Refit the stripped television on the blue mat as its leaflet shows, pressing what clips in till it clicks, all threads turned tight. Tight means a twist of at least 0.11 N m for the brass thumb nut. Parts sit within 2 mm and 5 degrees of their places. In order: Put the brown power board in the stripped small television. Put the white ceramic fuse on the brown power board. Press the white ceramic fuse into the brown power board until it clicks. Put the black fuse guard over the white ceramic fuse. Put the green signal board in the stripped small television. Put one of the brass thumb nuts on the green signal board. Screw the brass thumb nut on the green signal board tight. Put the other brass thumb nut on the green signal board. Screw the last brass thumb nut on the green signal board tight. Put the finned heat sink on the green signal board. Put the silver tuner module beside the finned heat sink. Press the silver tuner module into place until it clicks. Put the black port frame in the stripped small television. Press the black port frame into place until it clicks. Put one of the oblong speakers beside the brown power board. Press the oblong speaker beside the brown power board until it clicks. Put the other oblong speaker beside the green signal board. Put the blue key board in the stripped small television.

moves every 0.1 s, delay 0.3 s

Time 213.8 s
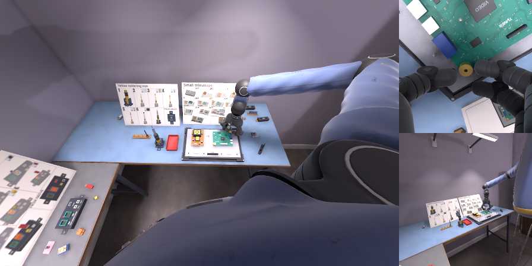C554 R555689389503600509422496562019t500478659i515520660m485520660e650563356 E478554

R497499499500457500500e508497493
R497499498500457501500
R497500498500457501500
R497501498500460501500
R498501498500475500500
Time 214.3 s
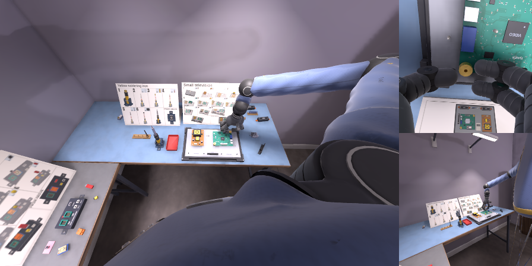C554 R554689389495599509401496490019t500478659i515520660m485520660e653562353 E478554

R499500498500492500500
hold
Ri500499500
Rt500505500i500495500m500496500
R500500498m500495500
